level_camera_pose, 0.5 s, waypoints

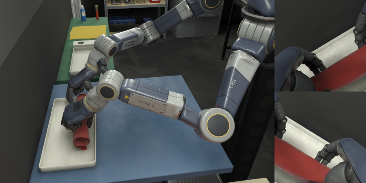R -214 572 761, 4 97 -22, -97 -1 -23, 36, tips 16 19 125, 25 71 126, 6 69 126, -10 43 56, -22 42 51. L -196 569 636, -4 97 23, 100 2 6, 35, tips 15 -20 125, 24 -71 126, 6 -70 126, -10 -43 56, -22 -42 51. Base. Camera 630, 0 56 83, 100 0 0
R447643440504597478403499477036t500500500i500500500m500500500r500500500l500500500 L451642409496597523600502506035t500500500i500500500m500500500r500500500l500500500 B500500500

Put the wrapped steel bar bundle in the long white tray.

R436649439503597478403498477021t502537488i497480494m499483493r500499501l501499501 L441648407496597523600503506021t504465489i498519495m499516494l501501500
